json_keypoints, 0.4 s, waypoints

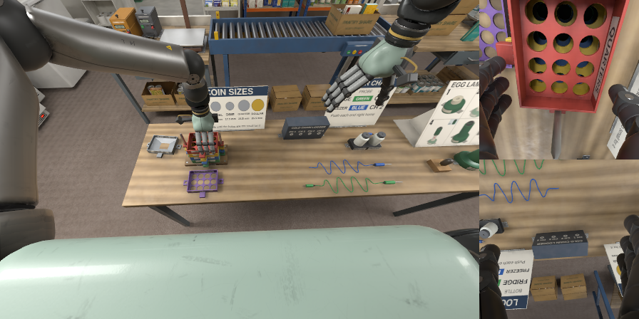R 483 -341 1144, 0 0 -100, 0 100 0, 126, tips 0 -75 145, 23 74 147, 0 74 147, -23 74 147. L 549 111 911, -3 0 -100, 100 0 -3, 108, tips 0 64 145, 23 -62 147, 0 -62 147, -23 -62 147. Base. Camera 124 -4 1442, 52 -2 -86, -4 -100 0
{"right": {"points": [482.9, -340.6, 1263.6, 482.6, -413.6, 1143.5, 482.6, -267.5, 1143.6], "thumb": [0.0, -75.3, 145.1], "index": [23.0, 73.7, 146.7], "middle": [0.0, 73.7, 146.7], "ring": [-23.0, 73.7, 146.7]}, "left": {"points": [552.3, 111.9, 1031.0, 613.0, 111.3, 909.1, 484.6, 111.6, 912.9], "thumb": [0.0, 64.3, 144.8], "index": [23.0, -62.0, 146.6], "middle": [0.0, -61.8, 146.6], "ring": [-23.0, -61.6, 146.6]}, "base": [0.0, 0.0, 0.000]}

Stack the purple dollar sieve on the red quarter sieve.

{"right": {"points": [482.9, -341.3, 1263.3, 482.7, -414.3, 1143.3, 482.7, -268.2, 1143.3], "index": [23.0, 73.6, 146.7], "middle": [0.0, 73.6, 146.7], "ring": [-23.0, 73.6, 146.7]}, "left": {"points": [516.7, 126.9, 1086.7, 578.4, 126.2, 964.8, 448.0, 126.7, 968.7], "thumb": [0.0, 64.9, 145.1], "index": [23.0, -62.7, 146.5], "middle": [0.0, -62.5, 146.6], "ring": [-23.0, -62.3, 146.5]}}
